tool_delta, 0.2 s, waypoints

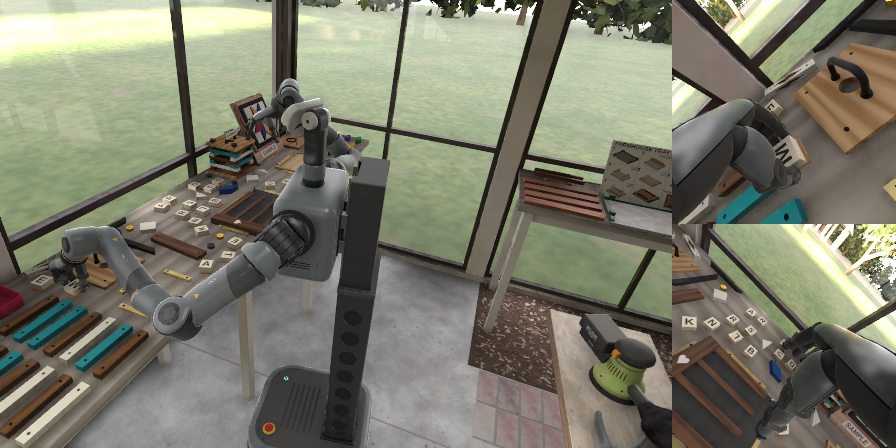R -249 577 1613, 0 100 0, -99 0 17, 96, tips 17 -13 122, 29 106 124, 6 107 125, -18 107 121. L -700 836 973, 0 100 -1, 90 -1 -44, 35, tips 17 -20 123, 26 -72 124, 6 -71 125, -13 -40 62. Base. Camera 1744, 4 51 86, 100 -8 0

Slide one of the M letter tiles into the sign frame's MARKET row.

R500500500 L500501479500500500485t502480496i499510498m500511497r500500498
